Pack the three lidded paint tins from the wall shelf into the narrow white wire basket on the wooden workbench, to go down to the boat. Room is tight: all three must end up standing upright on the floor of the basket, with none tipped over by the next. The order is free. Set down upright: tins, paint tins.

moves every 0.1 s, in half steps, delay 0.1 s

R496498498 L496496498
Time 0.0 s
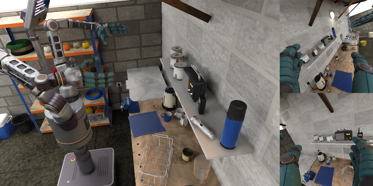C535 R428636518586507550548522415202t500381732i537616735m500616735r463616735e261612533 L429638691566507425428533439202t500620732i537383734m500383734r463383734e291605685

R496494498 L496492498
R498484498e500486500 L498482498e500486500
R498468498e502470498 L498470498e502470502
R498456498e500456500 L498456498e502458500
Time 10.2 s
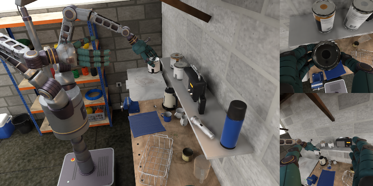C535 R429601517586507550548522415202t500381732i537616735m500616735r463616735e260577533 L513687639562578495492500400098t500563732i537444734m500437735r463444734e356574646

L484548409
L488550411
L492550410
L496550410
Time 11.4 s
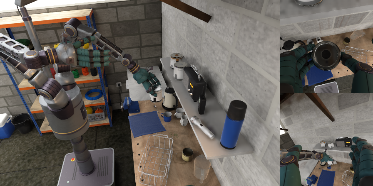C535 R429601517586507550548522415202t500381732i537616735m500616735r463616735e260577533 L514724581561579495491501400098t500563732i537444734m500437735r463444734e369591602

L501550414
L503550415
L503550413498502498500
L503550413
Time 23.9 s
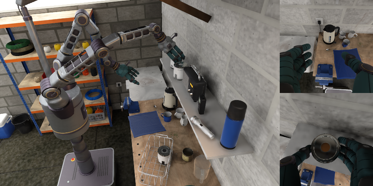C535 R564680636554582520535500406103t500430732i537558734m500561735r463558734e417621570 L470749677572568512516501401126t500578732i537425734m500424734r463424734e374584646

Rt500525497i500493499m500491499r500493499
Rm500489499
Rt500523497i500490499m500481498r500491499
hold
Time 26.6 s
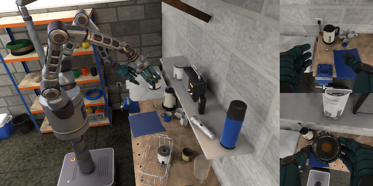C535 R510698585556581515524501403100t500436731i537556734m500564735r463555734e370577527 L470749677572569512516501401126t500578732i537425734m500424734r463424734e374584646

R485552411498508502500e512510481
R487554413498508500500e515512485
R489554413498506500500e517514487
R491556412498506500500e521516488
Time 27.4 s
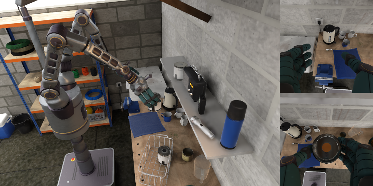C535 R507725548557582509515501401100t500436731i537556734m500564735r463555734e374581519 L470748677572568512516501401126t500578732i537425734m500424734r463424734e374584646

R491554414498508500500
R491554414498508500500
R491552414498508500500
R491552412498508500500
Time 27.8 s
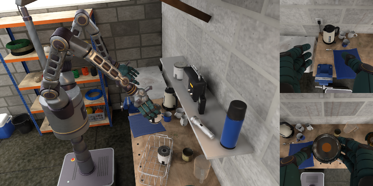C535 R506738529557582506510501400100t500436731i537556734m500564735r463555734e379585517 L470748677572568512516501401126t500578732i537425734m500424734r463424734e374584646

R493552412498508500500
R493554412498508500500
R493554412500508500500
R491554414500508500500e542544478
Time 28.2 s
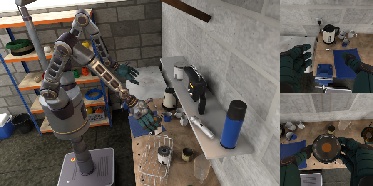C535 R505752510557582503505500400100t500436731i537556734m500564735r463555734e386592511 L470748676572568512516501401126t500578732i537425734m500424734r463424734e374584646

R491552414498508498500e541544483
R491550416498506498500e541548481
R491546418498508498500e536548475 L496498504
R492542426e532546473
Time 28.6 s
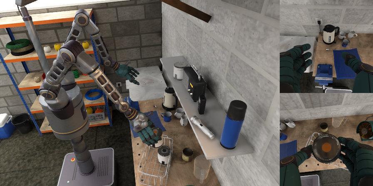C535 R504765492557582501500501400100t500436731i537556734m500564735r463555734e393600504 L470749676572568512516501401126t500578732i537425734m500424734r463424734e374584646

R493532442498506500500e527540482
R495520460e521532488
R496504480498504498500e516518499
Re510510503
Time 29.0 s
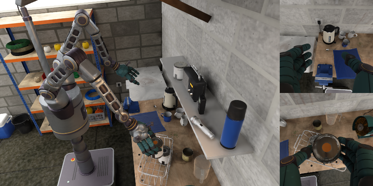C535 R504775478557582499497501400100t500436731i537556734m500564735r463555734e397608498 L470749676572568512516501401126t500578732i537425734m500424734r463424734e374584646

hold
hold
hold
R494492501
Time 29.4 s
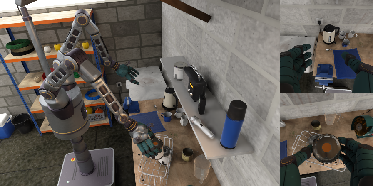C535 R504775478558582498496500400100t500436731i537556734m500564735r463555734e397608498 L470749677572568512516501401126t500578732i537425734m500424734r463424734e374584646

R492498501
R488514505500502504500
R485534509e531530507
R489552507e546544520
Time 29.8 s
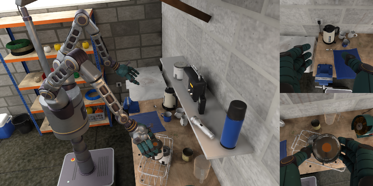C535 R503777478556583498496500400100t500436731i537556734m500564735r463555734e398609498 L470748676572568512516501401126t500578732i537425734m500424734r463424734e374584646

R493562507500500500500e556554525
R494568504e556562523
R494566502e554564522
R492568501e550566520
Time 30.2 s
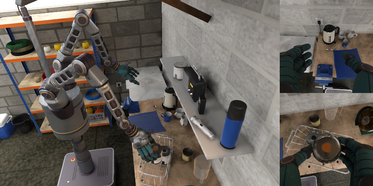C535 R502792478555583498496501400100t500436731i537556734m500564735r463555734e408619502 L470748677572568512516501401126t500578732i537425734m500424734r463424734e374584646

R494564501e548568520
R494566502
R494564502
R496554502
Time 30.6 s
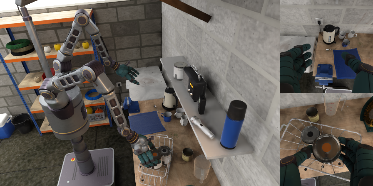C535 R502808478555583499496501400100t500436731i537556734m500564735r463555734e417632504 L470749677572568512516501401126t500578732i537425734m500424734r463424734e374584646

R494542504
R497528512e524540520
R498516518e522532526
R504500530
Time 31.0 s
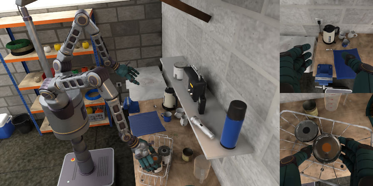C535 R502820479555583498496501400100t500436731i537556734m500564735r463555734e422643506 L470748676572568512516501401126t500578732i537425734m500424734r463424734e374584646

R507494536
R507490540
R509490539
R507490538
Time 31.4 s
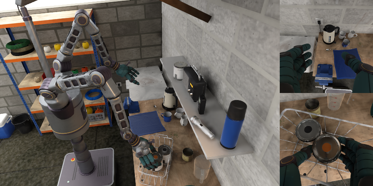C535 R504821485555583498496500400100t500436731i537556734m500564735r463555734e424644512 L470749677572569512516501401126t500578732i537425734m500424734r463424734e374584646

R507490536500500500500
R504492530
R502494524
R499500512e509516513
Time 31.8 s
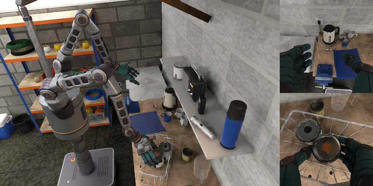C535 R506821492555584497495500400100t500436731i537556734m500564735r463555734e426644518 L470749677572569512516501401126t500578732i537425734m500424734r463424734e374584646

R496502504
hold
hold
hold
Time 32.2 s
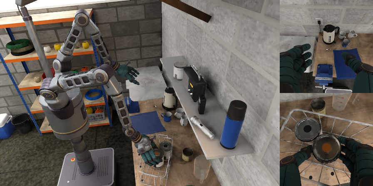C535 R506823493555583497495500400100t500436731i537556734m500564735r463555734e427645520 L470749677572568512516501401126t500578732i537425734m500424734r463424734e374584646

R498498502t500515499i500494500m500487499r500495500
Rt500503500i500499500m500497500r500499500
Rt500499500i500501500m500501500r500501500
Rt500499500i500502500m500502500r500502500
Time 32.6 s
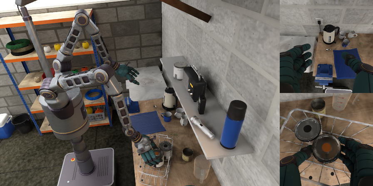C535 R506823493555583497496500400101t500435732i537556734m500564735r463555734e427646520 L470748677572568512516501401126t500578732i537425734m500424734r463424734e374584646

Rt500499500i500502500m500502500r500502500
Rt500498500i500503500m500502500r500503500
Rt500493500i500510500m500507500r500510500
Ri500510500m500506500r500512500
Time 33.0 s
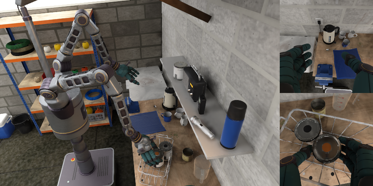C535 R507823493555583498495500400105t500433732i537558734m500567735r463558734e427646520 L470749677572568512516501401126t500578732i537425734m500424734r463424734e374584646

Rt500496500m500503500r500508501
Rt500499500m500499500
R498488502t500501500m500497500
R498470502m500497500
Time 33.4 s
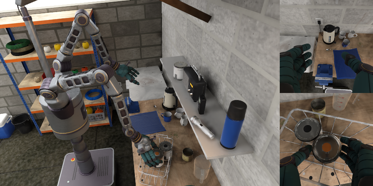C535 R507823493555583498495500400115t500428732i537568734m500572735r463569735e427646519 L470749677572568512516501401126t500578732i537425734m500424734r463424734e374584646

R498448502t500496500i500505500m500502500r500505500
R496432502t500493500i500508500m500506500r500507500
R496424502e473442490
R498416502e467436489
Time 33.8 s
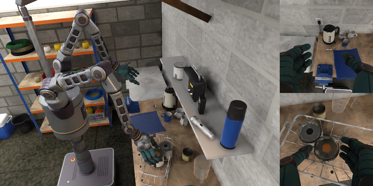C535 R506815493556583497495500400118t500426732i537572734m500572735r463572735e424638519 L470749677572569512516501401126t500578732i537425734m500424734r463424734e374584646

R500410504e463434485
R503406514500500502500e459430489
R504404526r500501500e458430500
R507404538500502502500
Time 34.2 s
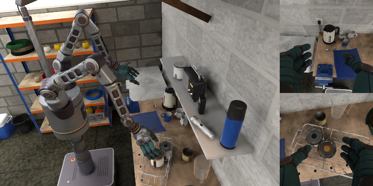C535 R507797494555583497495500400125t500422732i537576734m500575735r463575735e416623518 L470748677572568512516501401126t500578732i537425734m500424734r463424734e374584646

R508404546500504502500
R510404553
R513404557500504500500
R513404559500504500500
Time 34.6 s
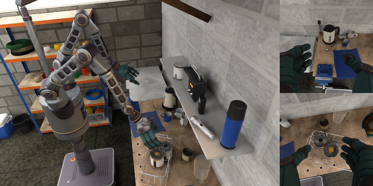C535 R509778503555584496493500400125t500422732i537576734m500575735r463575735e407608522 L470749677572568512516501401126t500578732i537425734m500424734r463424734e374584646

R513404559500504502500
R513404559500504502500
R513402559500504502500
R513402561
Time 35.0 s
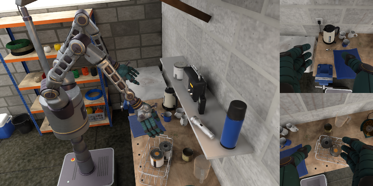C535 R512759514554584494489500401126t500422732i537576734m500575735r463576735e397596529 L470749677572569512516501401126t500578732i537425734m500424734r463424734e374584646

R513402559500504500500
R513404559500504500500e466470521
R513404559500504500500e467474517
R513404557500504502500e471476516
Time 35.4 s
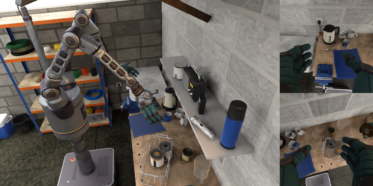C535 R515739526554584493486501401126t500422732i537576734m500575735r463576735e388587535 L470749677572569512516501401126t500578732i537425734m500424734r463424734e374584646

R513404559500504502500e475480518
R515402559500504500500e477482516
R515404559498504500500e481488518
R515404559500504500500e486490519
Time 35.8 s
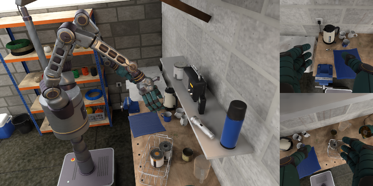C535 R518720538553585491483501401126t500422732i537576734m500575735r463576735e380581538 L470749677572569512516501401126t500578732i537425734m500424734r463424734e374584646

R515404561500504500500e490492521
R515404561500504500500
R517406563500504500500
R519408565500504500500
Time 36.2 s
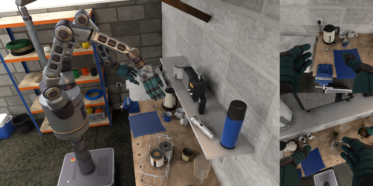C535 R521701550552585490480500402126t500422732i537576734m500575735r463576735e376579541 L470749677572568512516501401126t500578732i537425734m500424734r463424734e374584646

R521412564500504500500
R524414566498504500500
R528414568500504500500
R532418572500504500500
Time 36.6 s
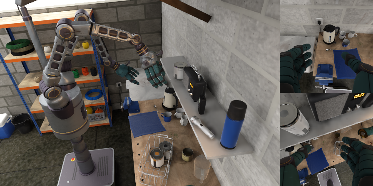C535 R526683563551585488476500403126t500422732i537576734m500575735r463576735e376579548 L470749677572568512516501401126t500578732i537425734m500424734r463424734e374584646

R534424573500506500500
R541432577
R547440580500504498500
R555458580500504498500
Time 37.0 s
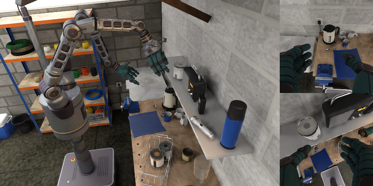C535 R533667579549586486473500404126t500422732i537576734m500575735r463576735e383584558 L470749677572568512516501401126t500578732i537425734m500424734r463424734e374584646

R554476574500504496500
R547492556500502496500
R533496537
R515498515500500496500
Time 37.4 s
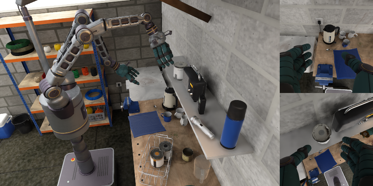C535 R544661594548586484470499405126t500422732i537576734m500575735r463576735e396596571 L470749677572569512516501401126t500578732i537425734m500424734r463424734e374584646

R502496502
hold
hold
R516514495
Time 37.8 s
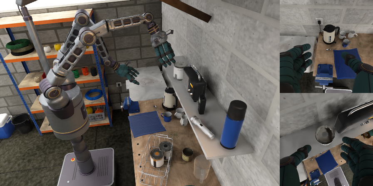C535 R546661596549586484470499405126t500422732i537576734m500575735r463576735e398599574 L470749677572568512516501401126t500578732i537425734m500424734r463424734e374584646

R536532493
R549550490
R553554490t500503500i500497500m500497500r500498500
R547550488502500498500i500498500m500499500r500499500
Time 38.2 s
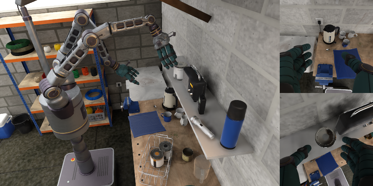C535 R552667595548586484470499405126t500422732i537576734m500575735r463576735e404606575 L470749677572568512516501401126t500578732i537425734m500424734r463424734e374584646

R537540487t500510500i500495500m500496500r500496500
R529530488t500503500i500497500r500496500
R521524490t500506500i500495500m500495500r500496500
R511514493t500499500i500499500m500499500r500498500
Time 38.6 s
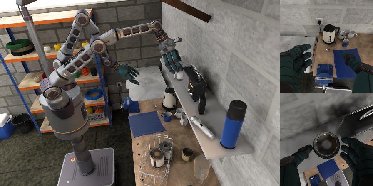C535 R562677594548586484469500405116t500428732i537572734m500572735r463573735e413618575 L470749677572569512516501401126t500578732i537425734m500424734r463424734e374584646

hold
hold
Rt500503500i500497500m500497500r500498500
Rt500509500i500491500m500491500r500492500
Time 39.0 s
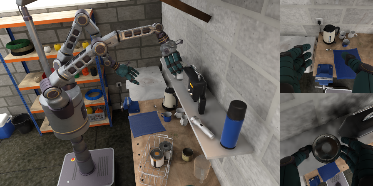C535 R564679593549586484470500405115t500428732i537570734m500571735r463571735e414620575 L470749677572569512516501401126t500578732i537425734m500424734r463424734e374584646

Rt500512500i500488500m500488500r500488500
R498498496t500512500i500488500m500488500r500488500
Rt500499500i500489500m500501500r500488500
Rt500504500i500501500m500498500r500501500
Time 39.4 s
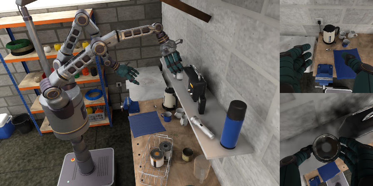C535 R564679593549586484470500405100t500435732i537559734m500564735r463560735e414619575 L470749677572568512516501401126t500578732i537425734m500424734r463424734e374584646

Rt500512498i500499499m500493499r500499499
R496498498t500522497i500495499m500488499r500496499
Rt500522497i500492499m500487499r500493499
Rt500523496i500489499m500483498r500491499
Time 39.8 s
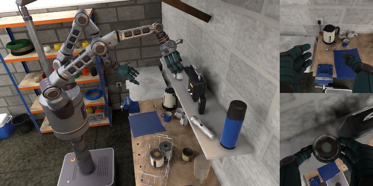C535 R564679593549586484470500405099t500437731i537557734m500564735r463557734e414620575 L470749677572568512516501401126t500578732i537425734m500424734r463424734e374584646

hold
hold
R485480493
R473464488
R452458484
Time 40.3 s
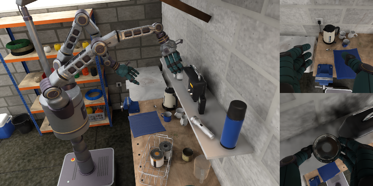C535 R564679593549586484470500405098t500438732i537557734m500564735r463556734e414619575 L470749677572569512516501401126t500578732i537425734m500424734r463424734e374584646

R432462480500502498500
R414468475
R401474470500502502500
R395486463500504502500e433426463
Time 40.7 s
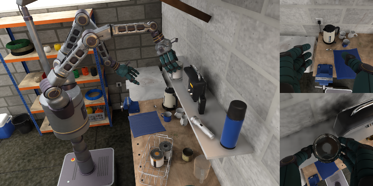C535 R553674589550585484469501405098t500438731i537557734m500564735r463556734e400600571 L470749677572569512516501401126t500578732i537425734m500424734r463424734e374584646

R396502455498506504500
R403514444498508504500
R416526433499510506500
R427538424499510506500
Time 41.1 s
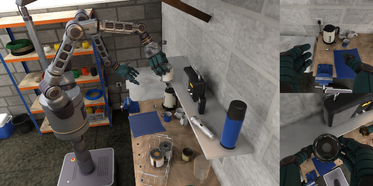C535 R532675580551584483466501406098t500438731i537557734m500564735r463556734e382583562 L470749677572568512516501401126t500578732i537425734m500424734r463424734e374584646

R441548419498512504500
R453552416498514504500
R461556417498514504500
R467560416498512504500
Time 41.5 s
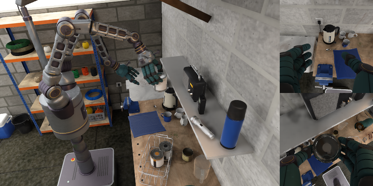C535 R520687564549585479459501409098t500438732i537557734m500564735r463556734e373577555 L470749677572569512516501401126t500578732i537425734m500424734r463424734e374584646

R471564416500512502500
R475564416500512502500
R477564418498512502500
R481564417498512502500e534520497
